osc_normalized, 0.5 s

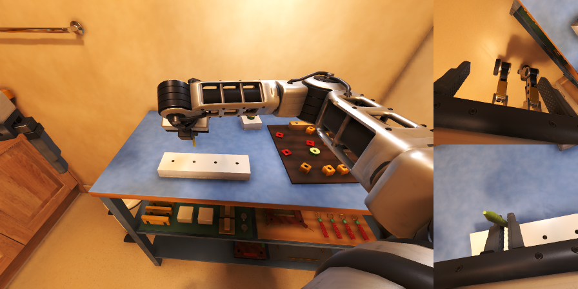R 524 -158 949, 54 -29 -79, -48 -88 -1, 8. L 397 169 1054, 0 0 -100, 0 -100 0, 110. Camera 116 -38 1258, 68 -34 -65, -44 -90 0

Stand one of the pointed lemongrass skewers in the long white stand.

[0.013, 0.440, -0.159, -0.011, -0.004, -0.008, 0.87, 0.000, 0.000, 0.000, 0.000, 0.000, 0.000, -1.00]
